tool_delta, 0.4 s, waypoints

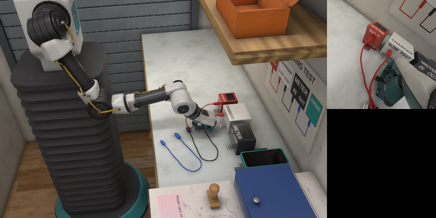R 137 912 975, -2 99 12, 98 0 18, 1, tips 18 34 106, 18 57 108, 6 43 65, -10 41 57, -21 40 53. Base. Camera 907, -2 63 77, 100 4 0

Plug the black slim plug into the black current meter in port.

R487501484500500500499t502518490i504483488m500501498r500500499l500501499 B500500500
